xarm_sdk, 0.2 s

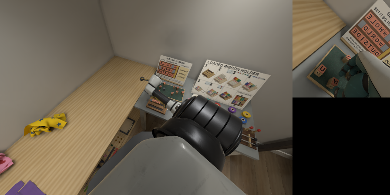R 400 -510 58, 0 0 -100, 49 -87 0, 13, tips 15 27 124, 15 67 126, 6 43 74, -10 40 66, -21 39 59. Base. Head -44 55. Camera 42 -56 737, 41 -39 -82, -70 -71 0
arm.set_servo_cartesian([400.1, -510.1, 58.0, -179.9, 0.2, 29.2])
arm.set_gripper_position(119)
arm.move_thumb(14.7, 26.5, 124.2)
arm.move_index(15.1, 67.0, 125.6)
arm.move_middle(6.5, 43.0, 73.5)
arm.move_ring(-9.7, 40.5, 66.1)
arm.move_little(-21.0, 39.3, 59.4)
base.move(0.0, 0.0, 0.0)
head.move(-44.4, 55.3)

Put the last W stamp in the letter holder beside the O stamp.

arm.set_servo_cartesian([400.1, -511.1, 45.5, -179.9, 0.2, 29.1])
arm.set_gripper_position(121)
arm.move_thumb(14.8, 26.6, 124.2)
arm.move_index(14.8, 66.4, 125.5)
arm.move_middle(6.1, 43.3, 72.8)
arm.move_ring(-9.8, 40.4, 65.3)
arm.move_little(-21.5, 39.6, 59.3)
base.move(0.2, 0.2, 0.0)
head.move(-44.2, 55.3)
